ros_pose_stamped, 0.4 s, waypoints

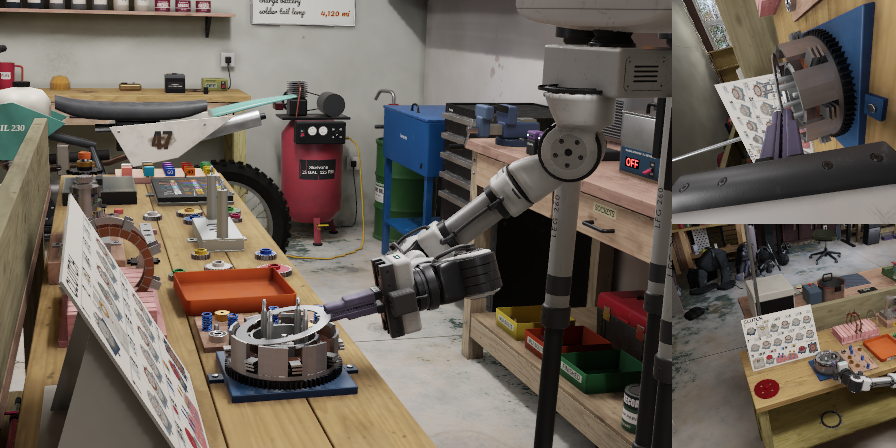R 757 128 93, 96 -19 -21, -20 5 -98, 1. Base. Camera 1329 1306 511, -43 -88 -22, -90 43 2
pose: {position: {x: 0.7568, y: 0.1279, z: 0.0933}, orientation: {x: -0.491, y: 0.601, z: -0.486, w: 0.401}}
gripper: {position: 0.0011}
base: {forward: 0.0000, left: 0.0000, turn_left: 0.000}

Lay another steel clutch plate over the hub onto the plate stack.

pose: {position: {x: 0.7570, y: 0.1277, z: 0.0816}, orientation: {x: -0.491, y: 0.601, z: -0.486, w: 0.402}}
gripper: {position: 0.0000}
base: {forward: 0.0001, left: 0.0000, turn_left: 0.000}
